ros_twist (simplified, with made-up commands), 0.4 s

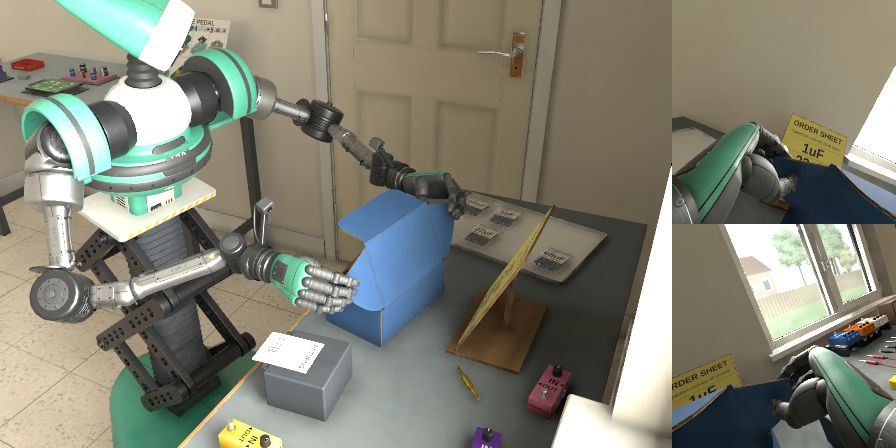R 652 -64 961, 72 61 -34, 69 -62 37, 21, tips 15 27 124, 21 64 125, 4 62 125, -12 62 122, -28 69 110. L 658 242 967, 68 -66 -31, -73 -59 -35, 18, tips 16 -28 124, 21 -59 126, 4 -62 125, -12 -65 121, -28 -64 109. Base. Camera 1227 -772 1598, -56 66 -49, 78 63 -4

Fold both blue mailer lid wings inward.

right_twist: {linear: {x: -0.010, y: 0.001, z: -0.002}, angular: {x: 0.00, y: 0.00, z: -0.05}}
right_gripper: {position: 0.010}
right_thumb: {thumb_x: 0.000, thumb_y: 0.011, thumb_z: 0.000}
right_index: {index_x: 0.000, index_y: -0.013, index_z: 0.000}
right_middle: {middle_x: 0.000, middle_y: -0.014, middle_z: 0.001}
right_ring: {ring_x: 0.000, ring_y: 0.002, ring_z: 0.000}
right_little: {little_x: 0.000, little_y: -0.014, little_z: -0.001}
left_twist: {linear: {x: -0.008, y: -0.002, z: -0.004}, angular: {x: 0.00, y: 0.00, z: 0.04}}
left_gripper: {position: 0.005}
left_thumb: {thumb_x: -0.001, thumb_y: -0.012, thumb_z: 0.000}
left_index: {index_x: 0.000, index_y: 0.013, index_z: -0.001}
left_middle: {middle_x: 0.000, middle_y: 0.015, middle_z: 0.000}
left_ring: {ring_x: 0.000, ring_y: 0.010, ring_z: 0.000}
left_little: {little_x: 0.000, little_y: 0.015, little_z: 0.000}
cmd_vel: {linear: {x: 0.000, y: 0.000}, angular: {z: 0.000}}
